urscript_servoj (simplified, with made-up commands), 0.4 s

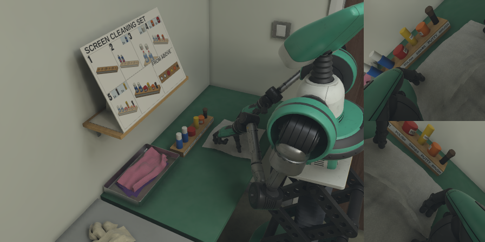R joints 43 86 -80 136 15 -47 75, 350 -255 15, 1 0 -100, 100 9 1, 48, tips 15 15 124, 24 78 126, 7 78 126, -10 40 66, -21 39 59. L joints 16 7 -55 113 -14 -89 46, 374 -65 29, 0 0 -100, -99 14 -1, 96, tips 15 12 123, 24 -106 124, 7 -106 125, -10 -40 66, -21 -39 60. Torso joints 281. Base. Camera -90 1070 1029, 43 -70 -57, -87 -49 -5
right: servoj([0.7431, 1.4981, -1.3909, 2.3661, 0.2547, -0.8283, 1.3173])
right: rq_move(127)
right: set_thumb([0.015, 0.015, 0.124])
right: set_index([0.024, 0.078, 0.126])
right: set_middle([0.007, 0.078, 0.126])
right: set_ring([-0.010, 0.040, 0.066])
right: set_little([-0.021, 0.039, 0.059])
left: servoj([0.2871, 0.1187, -0.9606, 1.9759, -0.2434, -1.5468, 0.8072])
left: rq_move(0)
left: set_thumb([0.015, 0.012, 0.123])
left: set_index([0.024, -0.106, 0.124])
left: set_middle([0.007, -0.106, 0.125])
left: set_ring([-0.010, -0.040, 0.066])
left: set_little([-0.021, -0.039, 0.060])
set_torso([0.281])
set_base([0.000, 0.000, 0.0000])

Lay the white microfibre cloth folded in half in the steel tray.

right: servoj([0.7422, 1.4978, -1.3917, 2.3651, 0.2548, -0.8277, 1.3179])
right: rq_move(188)
right: set_thumb([0.016, 0.033, 0.121])
right: set_index([0.023, 0.067, 0.124])
right: set_middle([0.006, 0.067, 0.124])
right: set_ring([-0.010, 0.040, 0.063])
right: set_little([-0.020, 0.039, 0.057])
left: set_middle([0.007, -0.107, 0.125])
left: set_little([-0.021, -0.039, 0.059])
set_base([0.000, 0.000, -0.0001])
